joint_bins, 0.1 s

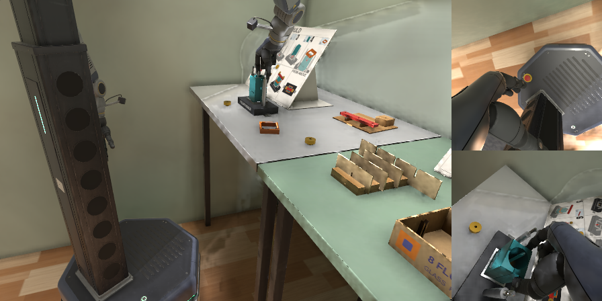R joints 65 54 -109 72 94 -41 -62, 461 -228 912, -2 -1 -100, 51 86 -1, 30, tips 15 17 124, 15 78 125, 6 45 62, -10 42 56, -22 41 51. L joints 12 -21 5 39 16 -29 54, 42 153 637, -16 -71 -69, 2 -70 72, 96, tips 15 12 123, 21 -106 124, 4 -106 125, -13 -107 122, -28 -104 102. Torso joints 794. Base. Camera -375 -800 1109, 67 60 -43, 67 -74 1

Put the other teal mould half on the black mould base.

128 128 128 127 128 128 127 38 128 128 128 128 128 128 128 128 128 128 128 128 128 128 128 128 128 128 128 128 128 128 255 128 128 128 128 128 128 128 128 128 128 128 128 128 128 128 128 128 128 128
